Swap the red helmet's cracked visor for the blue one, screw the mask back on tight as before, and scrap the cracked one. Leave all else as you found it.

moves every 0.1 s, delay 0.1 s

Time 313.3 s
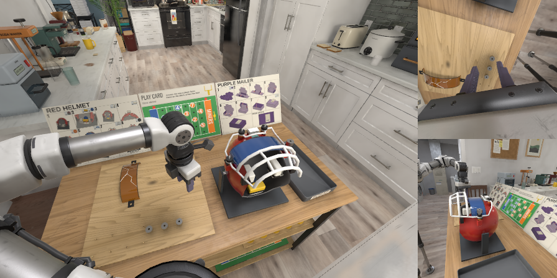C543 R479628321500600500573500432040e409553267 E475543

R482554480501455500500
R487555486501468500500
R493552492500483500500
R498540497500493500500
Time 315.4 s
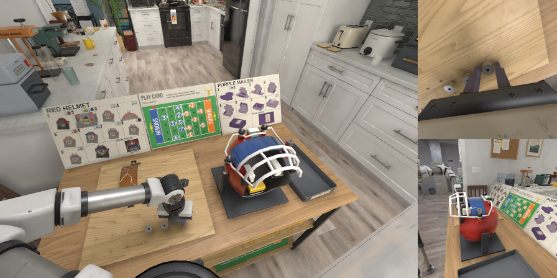C543 R471672312500600500600500494025e405573266 E475543

hold
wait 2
R501488500500498500500
R501474500500495500500
R501457501501491500500
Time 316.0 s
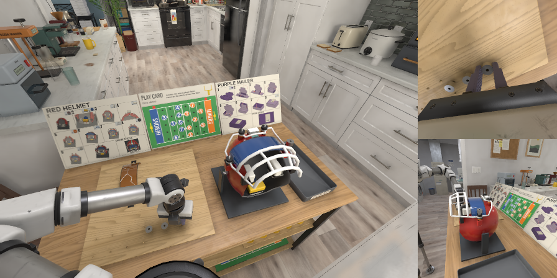C543 R472671311500600500600500495024e405572266 E475543

R502445502500487499500
R506438506500481499500
R511436511500475500500
R517437517500470500500e509475508
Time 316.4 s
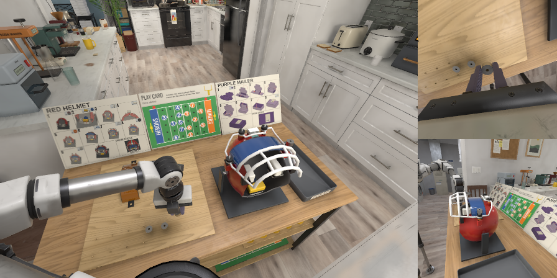C543 R473650313500600501599500513024e405560261 E475543

R520439520500466499500e509486515
R523440522500463499500e508497523
R525442524499461499500e512494529
R530445526499461499500e517494538
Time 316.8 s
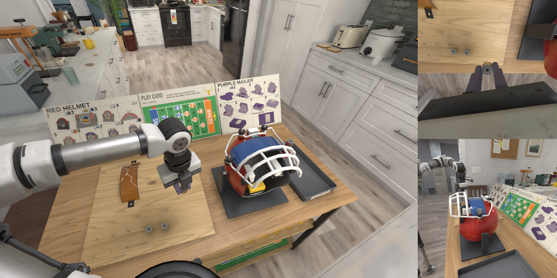C543 R481621321500600501578499562024e410552269 E475543

R536450527500461500500e522495545
R545460528500463500500e530489549
R551472529500465500500e537491553
R555483529500469500500e541491551
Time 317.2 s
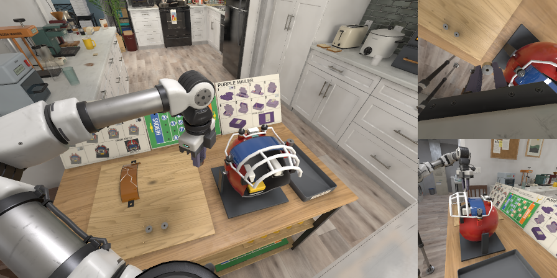C543 R497602332500600500535500593024e422547289 E475543

R552492525501474499500e541490542
R536503517501483499500
R518511509501491499500
R506510503
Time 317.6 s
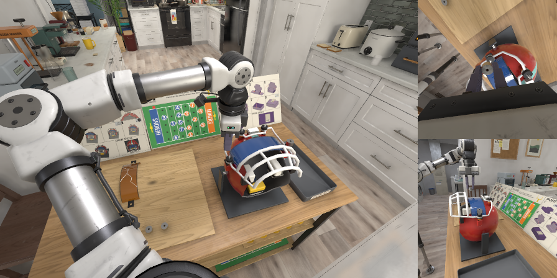C543 R514600341500600500506500600024e433545300 E475543

R501504501500499500500
hold
R500500500
hold
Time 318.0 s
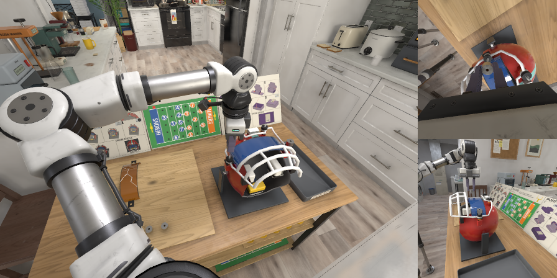C543 R515602342500600500502500600024e435545301 E475543

R500503500
R500505500
R501506500
R501506501
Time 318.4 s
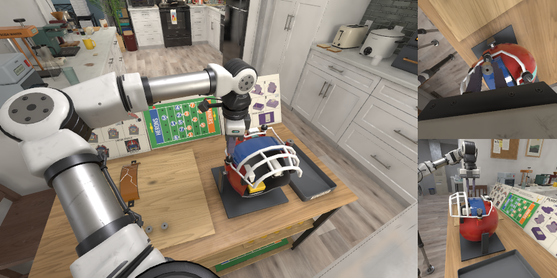C543 R515604342500600500502500600024e435546301 E475543

R500506500
R500506500
R500506500
R500506500
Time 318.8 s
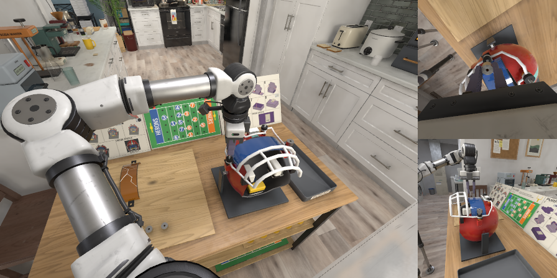C543 R516606342500600500503500600024e435547302 E475543

R500506500
R500506500
R500506500
R500506500
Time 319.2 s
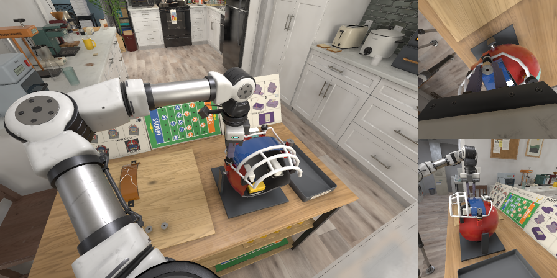C543 R516609342500600500503500600024e435548302 E475543

R500506500
R500506500
R500504500
hold
